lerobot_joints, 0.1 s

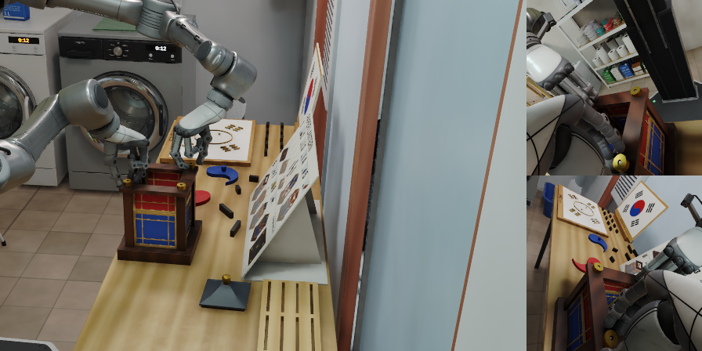R joints 43 48 -72 135 31 -64 39, 457 -47 197, 1 -2 -100, 56 83 -1, 24, tips 15 31 134, 26 71 135, 7 71 135, -11 44 67. L joints 66 36 -67 85 111 -83 -85, 580 74 198, 0 1 -100, 79 62 1, 24, tips 15 -31 134, 25 -71 136, 6 -71 135, -11 -45 68. Torso joints 850. Base. Camera 848 -1397 842, -6 91 -41, 100 9 4
{"right_j1.pos": 42.5, "right_j2.pos": 47.8, "right_j3.pos": -71.6, "right_j4.pos": 135.0, "right_j5.pos": 30.9, "right_j6.pos": -64.2, "right_j7.pos": 39.2, "right_grip.pos": 23, "right_thumb_x.pos": 15.4, "right_thumb_y.pos": 31.2, "right_thumb_z.pos": 133.7, "right_index_x.pos": 25.6, "right_index_y.pos": 70.7, "right_index_z.pos": 135.3, "right_middle_x.pos": 6.9, "right_middle_y.pos": 71.1, "right_middle_z.pos": 134.7, "right_ring_x.pos": -11.0, "right_ring_y.pos": 44.5, "right_ring_z.pos": 66.9, "left_j1.pos": 66.4, "left_j2.pos": 35.8, "left_j3.pos": -67.0, "left_j4.pos": 84.7, "left_j5.pos": 111.0, "left_j6.pos": -83.3, "left_j7.pos": -85.3, "left_grip.pos": 23, "left_thumb_x.pos": 15.3, "left_thumb_y.pos": -30.7, "left_thumb_z.pos": 133.7, "left_index_x.pos": 25.4, "left_index_y.pos": -71.0, "left_index_z.pos": 135.5, "left_middle_x.pos": 6.4, "left_middle_y.pos": -71.2, "left_middle_z.pos": 135.0, "left_ring_x.pos": -10.6, "left_ring_y.pos": -44.6, "left_ring_z.pos": 67.8, "t1.pos": 850.2, "forward.pos": 0.0, "left.pos": 0.0, "turn_left.pos": 0.0}

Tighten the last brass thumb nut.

{"right_j1.pos": 51.3, "right_j2.pos": 52.2, "right_j3.pos": -75.9, "right_j4.pos": 131.9, "right_j5.pos": 50.3, "right_j6.pos": -50.2, "right_j7.pos": 16.1, "right_grip.pos": 23, "right_thumb_x.pos": 15.3, "right_thumb_y.pos": 30.9, "right_thumb_z.pos": 133.7, "right_index_x.pos": 25.6, "right_index_y.pos": 70.9, "right_index_z.pos": 135.3, "right_middle_x.pos": 7.1, "right_middle_y.pos": 70.9, "right_middle_z.pos": 134.7, "right_ring_x.pos": -11.0, "right_ring_y.pos": 44.0, "right_ring_z.pos": 70.3, "left_j1.pos": 62.9, "left_j2.pos": 42.9, "left_j3.pos": -66.7, "left_j4.pos": 94.9, "left_j5.pos": 106.4, "left_j6.pos": -66.9, "left_j7.pos": -62.3, "left_grip.pos": 23, "left_thumb_x.pos": 15.0, "left_thumb_y.pos": -30.6, "left_thumb_z.pos": 133.7, "left_index_x.pos": 25.4, "left_index_y.pos": -70.8, "left_index_z.pos": 135.5, "left_middle_x.pos": 6.3, "left_middle_y.pos": -71.0, "left_middle_z.pos": 135.0, "left_ring_x.pos": -10.6, "left_ring_y.pos": -44.0, "left_ring_z.pos": 70.9, "t1.pos": 849.9, "forward.pos": 0.0, "left.pos": 0.0, "turn_left.pos": 0.0}
